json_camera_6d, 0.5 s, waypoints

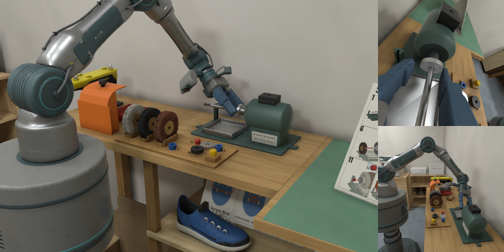R 152 -50 1424, 51 78 -36, -63 6 -77, 57. Base. Camera 569, -3 -93 -37
{"arm": {"position": [0.152, -0.050, 1.424], "rotation": [0.579, -0.624, -0.525, -0.633, 0.062, -0.772], "gripper": 0.057}, "base": [0.000, 0.000, 0.000]}

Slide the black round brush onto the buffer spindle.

{"arm": {"position": [0.045, -0.104, 1.427], "rotation": [0.317, -0.314, -0.895, -0.911, 0.160, -0.379], "gripper": 0.041}, "base": [0.000, 0.000, 0.000]}
